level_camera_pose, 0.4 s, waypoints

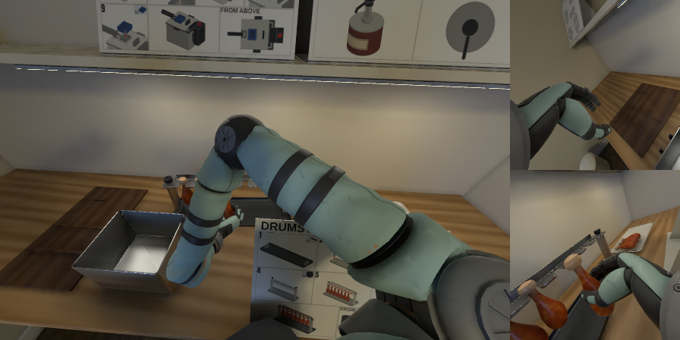R -75 439 347, -21 34 92, 98 2 22, 22, tips 13 21 104, 20 54 105, 5 59 105. L -444 178 182, -13 97 21, 93 20 -32, 36, tips 13 -15 104, 20 -64 105, 5 -64 105. Base. Head -27 36. Camera 1465, 2 62 78, 100 -3 0
R481610337479534592598502522022t500500500i500500500m500500500 L389545296487597521593520468036t500500500i500500500m500500500 B500500500 E500500

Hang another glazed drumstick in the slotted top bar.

R481612346478533592597502523007t502519494i498490497m500491498 L389545296486597521592520468036t501500500
